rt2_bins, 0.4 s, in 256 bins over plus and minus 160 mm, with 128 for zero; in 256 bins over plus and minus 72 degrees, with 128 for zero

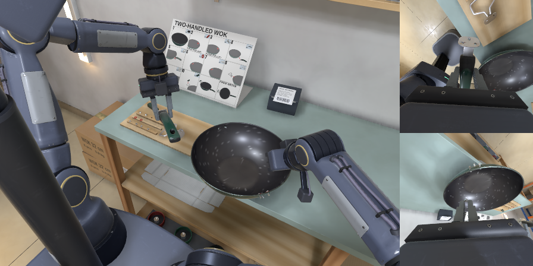R 446 -189 176, 44 37 -82, -64 77 0, 7. L 429 179 203, -18 -22 -96, 77 -63 0, 31. Base. Camera -97 -273 746, 63 38 -67, 52 -85 0

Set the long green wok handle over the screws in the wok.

0 128 127 128 128 128 128 245 128 127 128 128 128 128 252 102 78 128
